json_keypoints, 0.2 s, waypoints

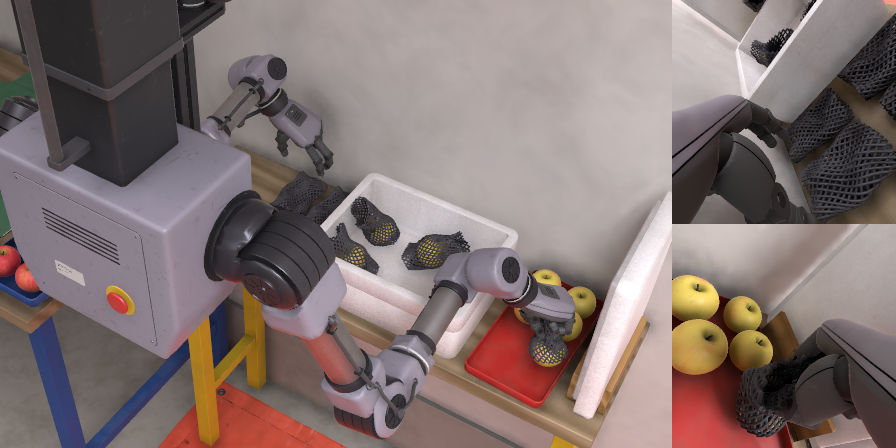R 511 -474 77, 0 -17 -98, 72 -68 12, 4, tips 14 36 125, 21 54 125, 5 55 125, -11 41 64, -27 38 58. L 648 142 102, 26 0 -97, 0 100 0, 82, tips 15 2 124, 25 -95 125, 5 -95 125, -11 -40 66, -27 -37 60. Base. Camera -653 -692 1376, 63 36 -69, 53 -85 3
{"right": {"points": [510.7, -453.2, 195.4, 502.2, -466.1, 75.8, 519.3, -482.1, 78.6], "thumb": [14.4, 36.1, 124.9], "index": [21.1, 54.4, 125.5], "middle": [5.0, 55.1, 125.4], "ring": [-11.4, 40.5, 64.3], "little": [-27.1, 37.6, 58.1]}, "left": {"points": [616.8, 142.2, 217.9, 647.4, 192.9, 101.7, 647.8, 90.9, 102.0], "thumb": [14.9, 1.6, 124.3], "index": [24.9, -95.3, 125.3], "middle": [5.0, -95.5, 125.2], "ring": [-11.3, -39.9, 66.3], "little": [-27.0, -37.5, 59.6]}, "base": [0.0, 0.0, 0.000]}

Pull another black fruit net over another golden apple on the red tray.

{"right": {"points": [511.1, -453.6, 192.8, 498.8, -462.9, 72.6, 523.5, -486.2, 76.7], "thumb": [14.9, 28.6, 124.9], "index": [21.6, 63.9, 126.5], "middle": [5.0, 64.6, 126.4], "ring": [-11.4, 40.5, 64.4], "little": [-27.1, 37.6, 58.6]}, "left": {"points": [616.5, 141.9, 217.8, 647.1, 192.8, 101.7, 647.5, 90.7, 101.9], "thumb": [14.9, 1.9, 123.8], "index": [25.2, -94.8, 125.2], "middle": [5.0, -95.1, 124.8], "ring": [-11.3, -39.9, 66.4], "little": [-27.2, -37.2, 58.9]}}
